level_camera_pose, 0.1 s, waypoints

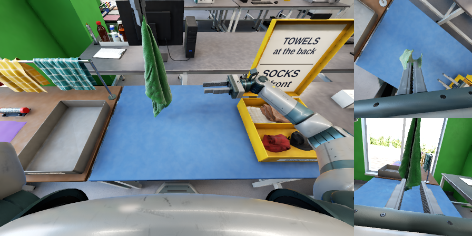R 146 399 472, -100 7 0, 0 0 100, 38. L -115 129 481, 0 99 10, 71 -7 70, 3. Base. Head 0 54. Camera 656, 0 82 58, 100 0 0
R537600368400507500500500600038 L471532370500599510571493570003 B500500500 E500500

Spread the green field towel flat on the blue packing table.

E503499
